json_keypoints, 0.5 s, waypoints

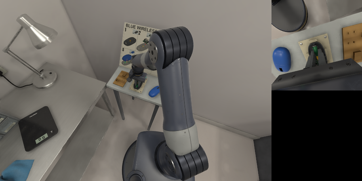R 484 239 874, 1 0 -100, 20 98 1, 12. Base. Camera 7 165 1534, 54 10 -84, 18 -98 0
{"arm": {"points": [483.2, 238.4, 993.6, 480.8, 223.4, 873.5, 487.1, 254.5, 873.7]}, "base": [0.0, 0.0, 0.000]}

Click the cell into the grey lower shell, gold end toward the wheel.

{"arm": {"points": [482.9, 239.1, 992.3, 478.9, 218.1, 872.4, 486.9, 259.1, 872.2]}, "base": [0.1, -0.2, 0.000]}
